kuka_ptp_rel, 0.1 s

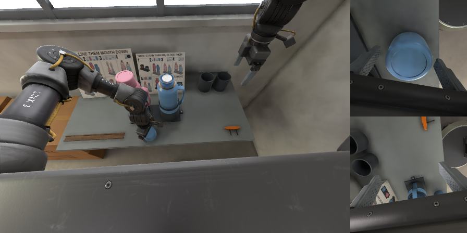R joints 131 36 -127 109 -69 27 -109, 500 -303 362, 0 0 -100, -100 7 0, 110. L joints 86 13 -126 114 -56 -18 72, 387 135 39, 0 0 -100, -91 41 0, 104. Torso joints 735. Base. Camera 116 -5 694, 49 -3 -87, -6 -100 0

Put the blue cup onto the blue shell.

L: PTP_REL {A1 -0.17, A2 -0.02, A3 -0.02, A4 -0.17, A5 0.04, A6 -0.09, A7 -0.12}
